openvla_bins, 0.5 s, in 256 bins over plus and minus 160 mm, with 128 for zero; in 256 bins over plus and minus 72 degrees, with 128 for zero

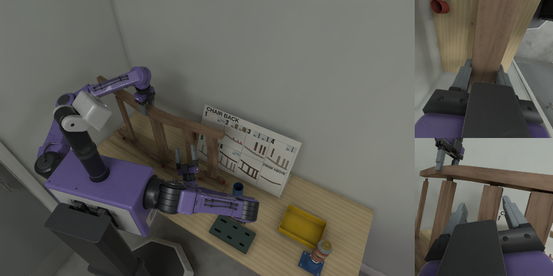R -107 54 1329, -15 -97 17, 91 -20 -36, 74. L -298 -144 1370, -1 63 78, -53 65 -54, 48. Base. Camera 1381, -3 -65 -76

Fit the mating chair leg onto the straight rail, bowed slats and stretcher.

128 128 128 128 128 128 201 128 130 131 127 129 127 103 128 128 128
